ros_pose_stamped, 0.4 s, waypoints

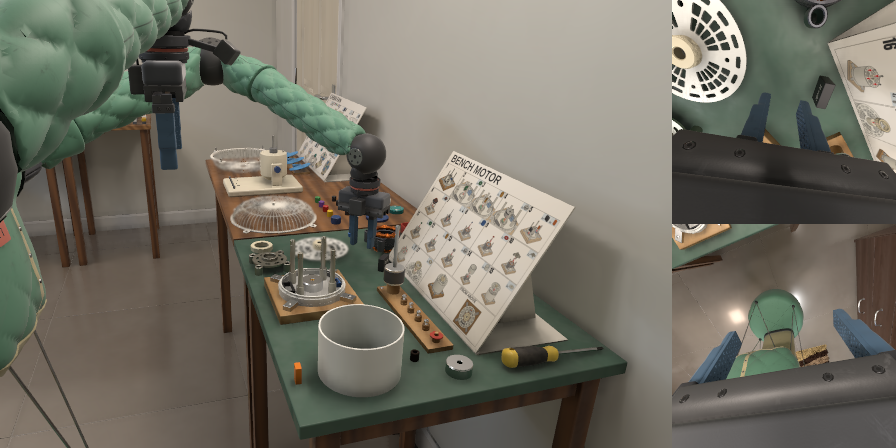R 453 -183 369, 0 0 -100, 0 -100 0, 110. L 838 165 64, 0 0 -100, 75 -66 0, 32. Camera 511 -947 540, 21 91 -35, 98 -22 3
right_pose: {position: {x: 0.4534, y: -0.1833, z: 0.3686}, orientation: {x: 1.000, y: 0.000, z: -0.001, w: 0.000}}
right_gripper: {position: 0.1100}
left_pose: {position: {x: 0.8377, y: 0.1646, z: 0.0642}, orientation: {x: 0.911, y: 0.413, z: 0.001, w: 0.000}}
left_gripper: {position: 0.0323}

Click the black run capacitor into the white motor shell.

right_pose: {position: {x: 0.4538, y: -0.1835, z: 0.3690}, orientation: {x: 1.000, y: 0.000, z: -0.001, w: 0.001}}
left_pose: {position: {x: 0.8641, y: 0.1495, z: 0.0688}, orientation: {x: 0.913, y: 0.409, z: 0.002, w: -0.001}}
